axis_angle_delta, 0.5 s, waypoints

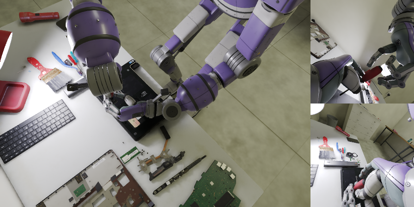R 489 -12 157, 3 2 -100, -62 -79 -4, 36, tips 15 21 124, 23 72 125, 6 73 125, -10 40 65. L 497 -13 107, 21 -98 -2, -98 -21 -5, 10, tips 15 -30 124, 21 -55 126, 4 -54 125, -10 -35 99. Base. Camera 655 340 788, -35 -30 -89, -76 65 8

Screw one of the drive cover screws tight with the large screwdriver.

right position: 0.1 0.2 0.0; rotation: 0.00 -0.13 -0.99 0.2; gripper: 1.9; thumb: 0.0 1.1 0.0; index: 0.0 -1.0 0.0; middle: 0.0 -1.0 0.0; ring: 0.0 0.0 -0.1
left position: 0.0 0.1 0.0; rotation: -0.82 -0.10 0.56 0.1; gripper: 0.9; thumb: 0.0 0.1 0.0; index: 0.0 0.1 0.0; middle: 0.0 0.0 0.0; ring: 0.0 0.0 -0.1
base: 0.0 -0.1 0.0
